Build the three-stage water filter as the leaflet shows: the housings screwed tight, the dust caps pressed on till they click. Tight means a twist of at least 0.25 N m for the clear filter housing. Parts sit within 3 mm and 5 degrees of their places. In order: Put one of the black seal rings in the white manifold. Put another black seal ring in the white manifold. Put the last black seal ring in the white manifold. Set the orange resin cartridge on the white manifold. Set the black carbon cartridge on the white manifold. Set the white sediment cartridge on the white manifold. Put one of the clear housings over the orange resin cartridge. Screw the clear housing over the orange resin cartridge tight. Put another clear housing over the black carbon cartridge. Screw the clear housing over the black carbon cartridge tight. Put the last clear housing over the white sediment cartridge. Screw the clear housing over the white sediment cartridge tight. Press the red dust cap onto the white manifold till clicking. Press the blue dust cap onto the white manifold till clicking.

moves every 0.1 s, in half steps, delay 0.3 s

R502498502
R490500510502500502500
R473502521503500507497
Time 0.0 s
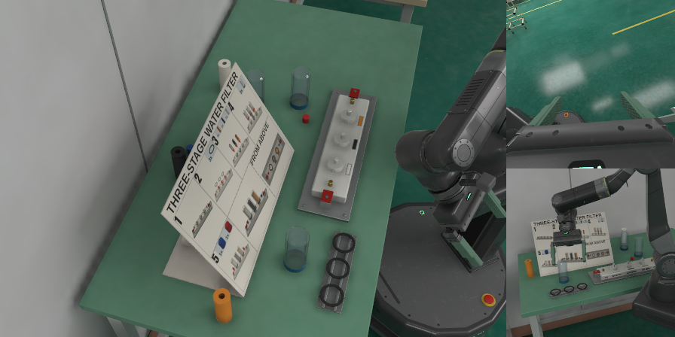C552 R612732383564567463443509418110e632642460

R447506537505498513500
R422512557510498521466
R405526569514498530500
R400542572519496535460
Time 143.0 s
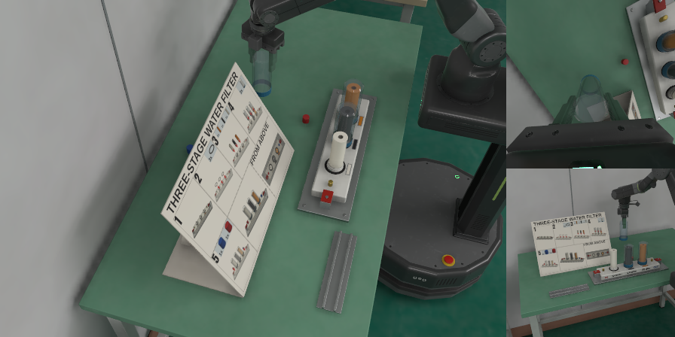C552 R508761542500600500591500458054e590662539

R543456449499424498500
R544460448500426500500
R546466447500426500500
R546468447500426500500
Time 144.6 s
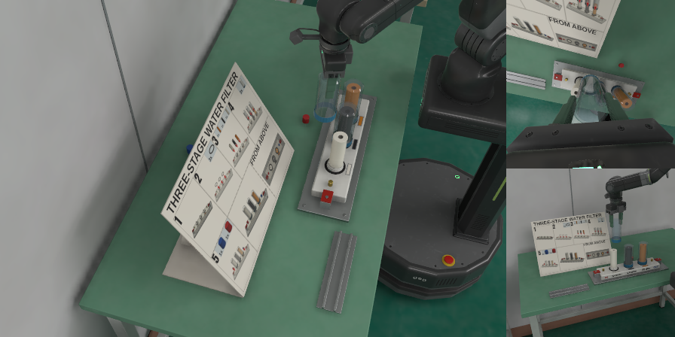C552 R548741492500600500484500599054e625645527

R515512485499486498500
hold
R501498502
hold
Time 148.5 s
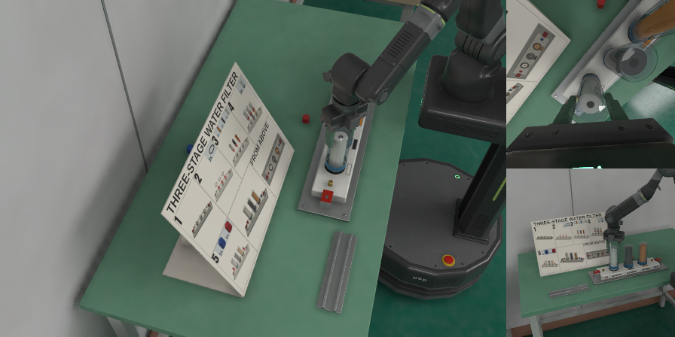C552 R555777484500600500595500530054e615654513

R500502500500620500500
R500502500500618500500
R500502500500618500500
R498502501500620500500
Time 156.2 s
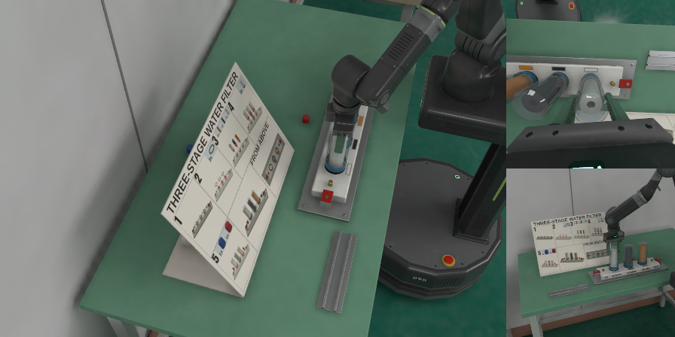C552 R555778483500600500463500407055e614654513

R504498503500612500500
R503498501500612500500
R503498501500612500500
R503498501500610500500
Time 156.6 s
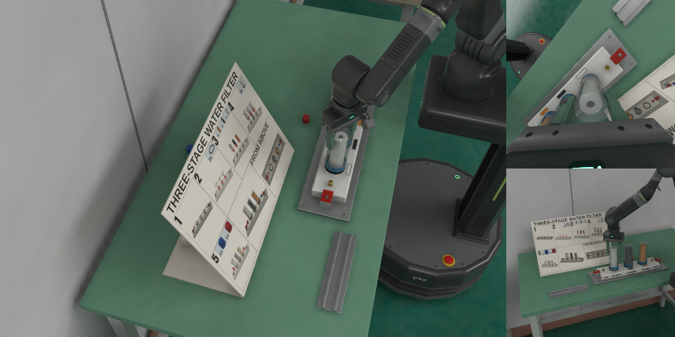C552 R555778484500600500404500473055e614654513

R503498501500596500500
R503498501500576500500
R503498501500546500500
R503498501500518500500
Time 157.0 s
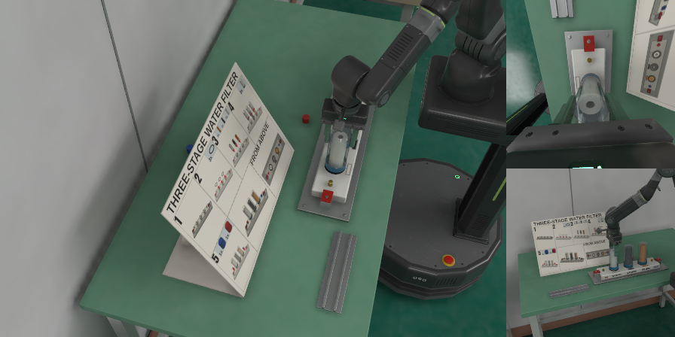C552 R555778484500600500408500540055e614654513

hold
hold
R503498501500500500512
hold
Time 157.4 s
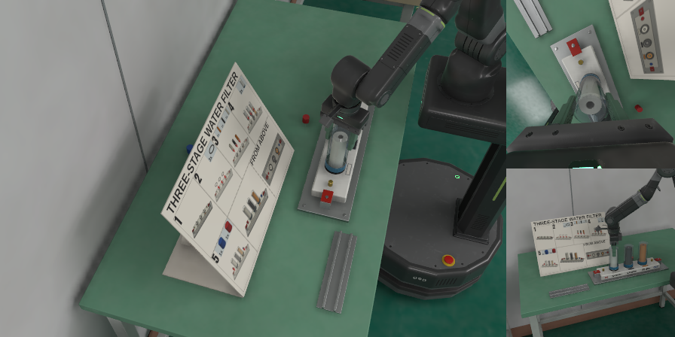C552 R555778484500600500419500558055e614654513

hold
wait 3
R501500502500490500500
R501500502500466500500
R501498502498436501500
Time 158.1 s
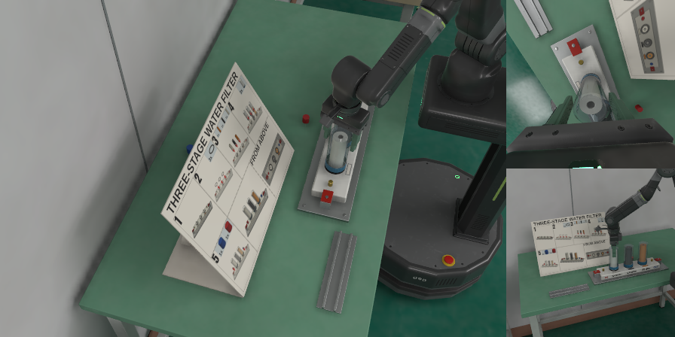C552 R555778483500600500419500558067e614654512

R502498504498410501500
R502498504500396500500
R501498502500390500500
R501498502500390500500
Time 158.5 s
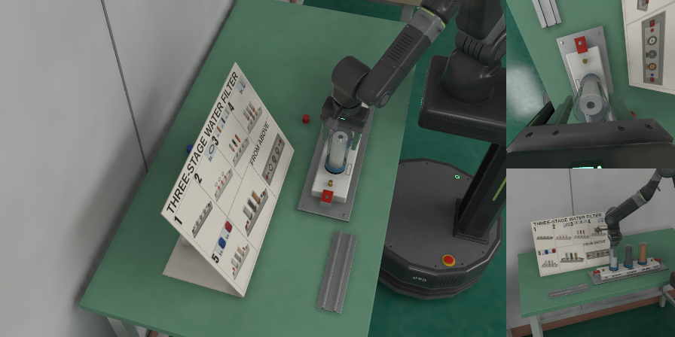C552 R555778483500600500404500528067e614654513

R501500502500390500500
R503500501500388500500
R503498501500388500500
R501498502500390500500
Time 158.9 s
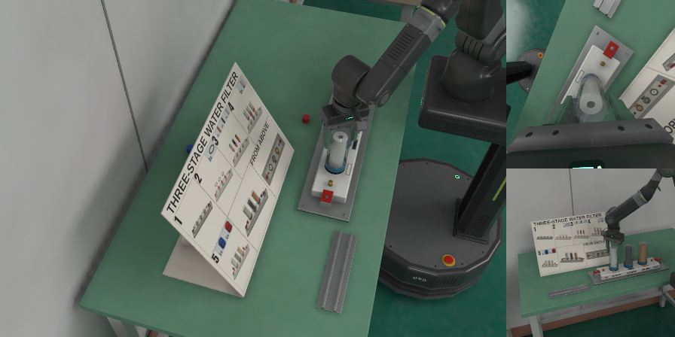C552 R555778484500600500419500441067e614654513

R501498502500390500500
R501500502500390500500
R501498502500388500500
R501498502500388500500
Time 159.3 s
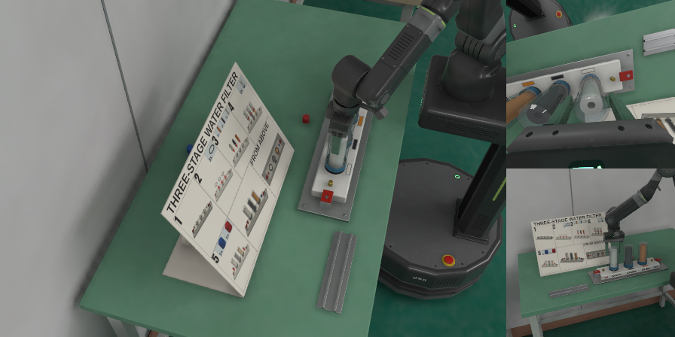C552 R555778484500600500488500401067e614654513

R501498502500390500500
R503500501500390500500
R503500501500390500500
R501498502500388500500
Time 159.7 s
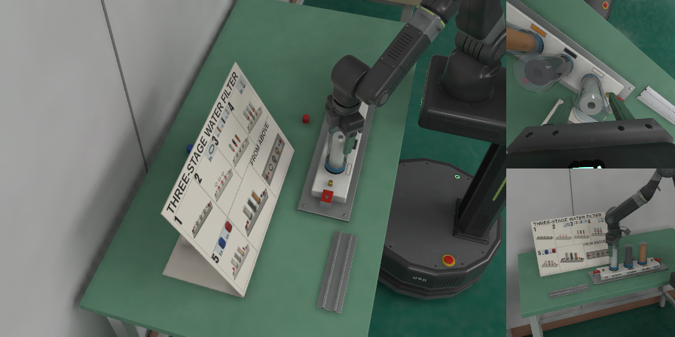C552 R555778484500600500557500418067e614654513

R501498502500388500500
R501498502500390500500
R501498502498390501500
R501498502498396501500
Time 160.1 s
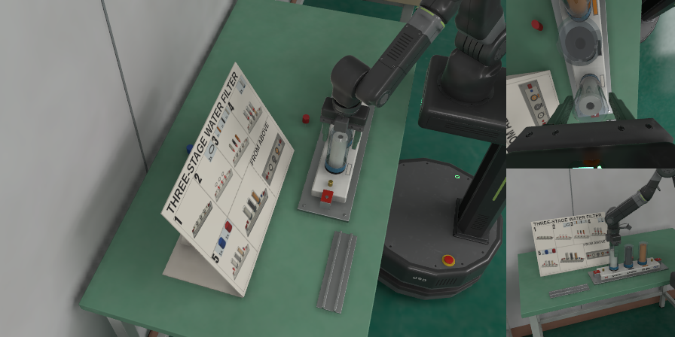C552 R555778484501600500599499486067e614654513

R501500502501412502500
R503500501501438502460
R503498501500468500460
R501498502500490500460
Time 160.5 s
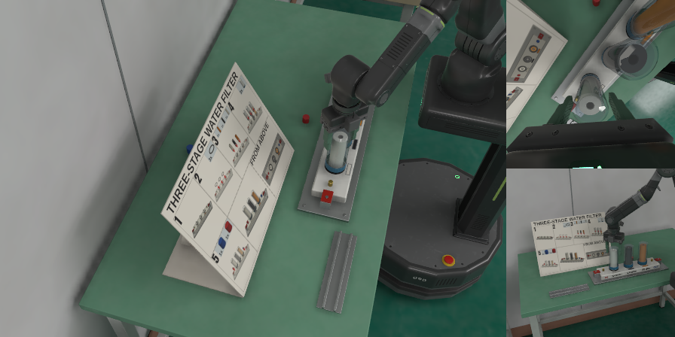C552 R555778484500600500580500560067e614654513

R501498502500500500500
hold
R502498504500502500490
R502498504500512500490
